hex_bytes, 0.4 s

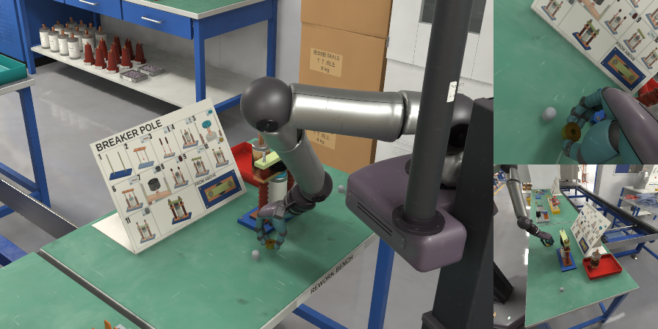R 69 922 1273, 0 100 1, -76 0 65, 21, tips 15 28 124, 24 65 125, 7 65 125, -10 40 60, -21 40 55. Camera 1756, 0 48 88, 100 -1 0

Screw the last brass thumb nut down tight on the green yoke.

7029123D4800800800ED480080080080080080080080080080280A7D97FF8077F3
